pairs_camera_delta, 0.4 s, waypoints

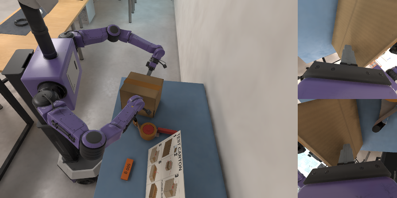R -80 30 1146, -5 2 100, -39 92 -4, 0. L -12 -156 1312, -39 90 21, -3 21 -98, 0. Base. Camera 1054, 6 -65 -76

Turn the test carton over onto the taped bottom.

R: position x=+0 y=-5 z=+4 rotation rx=+0.4 ry=+0.1 rz=-0.1 | L: position x=+0 y=+3 z=-3 rotation rx=+0.2 ry=+0.0 rz=+0.0 | base forward=+0 left=+0 turn_left=+0.1
